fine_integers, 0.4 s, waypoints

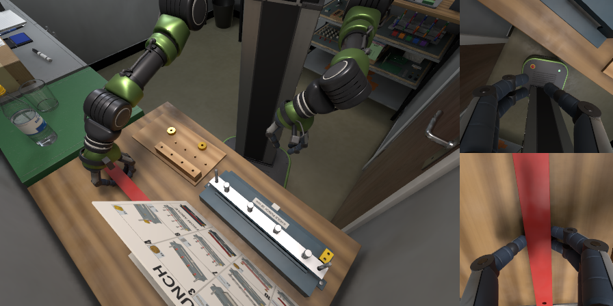R 535 -308 19, 0 0 -100, -92 40 -1, 32, tips 0 -21 146, 12 28 147, -12 27 147. L 319 127 104, 0 0 -100, 7 -100 0, 22, tips 0 20 145, 12 -19 147, -12 -19 147. Base. Camera 733 97 604, -55 -17 -82, -33 95 2
53452,-30796,1947,-17259,26245,-91,3190,0,-2150,14567,1152,2757,14657,-1152,2743,14679,31935,12699,10367,31395,1137,46,2196,0,1983,14540,1152,-1947,14704,-1151,-1901,14677,0,0,0

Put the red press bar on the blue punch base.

53276,-30830,3562,-17258,26248,-88,1407,0,2005,11733,1152,-1018,12989,-1152,-1129,12903,31926,12707,10368,31392,1138,59,2220,0,1951,14531,1151,-1958,14699,-1151,-1998,14675,0,19,1
